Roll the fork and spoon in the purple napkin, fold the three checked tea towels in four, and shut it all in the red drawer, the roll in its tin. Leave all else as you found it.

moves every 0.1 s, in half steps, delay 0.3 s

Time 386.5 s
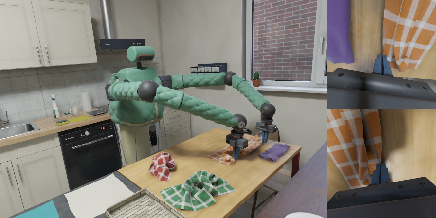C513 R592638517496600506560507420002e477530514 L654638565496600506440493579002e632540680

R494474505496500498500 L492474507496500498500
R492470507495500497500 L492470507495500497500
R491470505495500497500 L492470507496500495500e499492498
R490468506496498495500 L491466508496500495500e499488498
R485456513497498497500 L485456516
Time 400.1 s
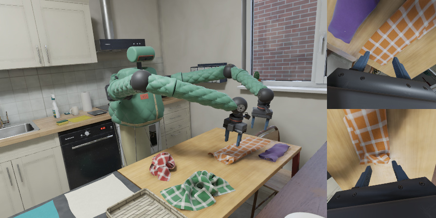C513 R585612512489599512565516426057e468516512 L641612560488599512406485530065e630525676

R472484498497500497500 L463492498498466494503
R472488495497500497500 L462496496499466496500
R470486497497500497504 L459498496497464497503e496498480
R468484496 L459496496497466497500e496498480
R468484496497500497500 L460496497499466496504e496498480
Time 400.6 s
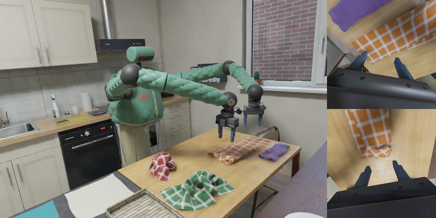C513 R577606511495600506566507425061e458509509 L631607559495600506400495500076e629519679

R470484499496500498500 L460496497499466496500e495496476
R470484497496500498503 L460496497497464497503
R470486497497500497500 L460496497497466497500
R470486497497500497500 L460498497499466496503
R470486497e490496498 L459498496499466496500
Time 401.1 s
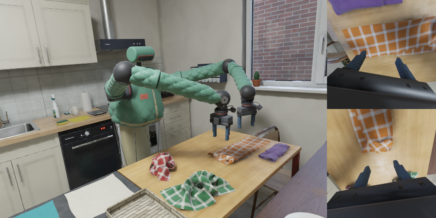C513 R569603510497600503566504425065e450504507 L621607558497600503405498468083e629515678

R470486497499500498500e492494499 L462496496497468497500
R480490499e499504498 L477496499499480498500
R492494499499500498500e509514498 L492496499500492500500
Re514518498
hold
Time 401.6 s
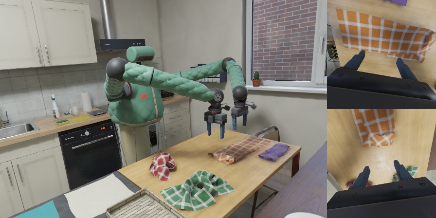C513 R562600509499600500566501425068e443500506 L611607557500600501420500440089e628512677

hold
L496504498
L496512493500500500496
L497522487
L497528484499498498491e495520461
